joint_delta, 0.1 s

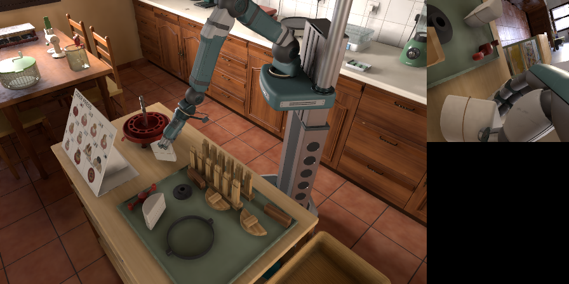R joints -25 44 114 -22 -37, 575 228 943, 33 -25 -91, 60 80 0, 29, tips 15 25 124, 21 68 125, 5 69 126. Torso joints 757. Base. Camera 429 1184 1715, -4 -78 -63, -100 6 -2

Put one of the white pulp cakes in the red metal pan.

R505491508500500485t501521494i499487497m500491497
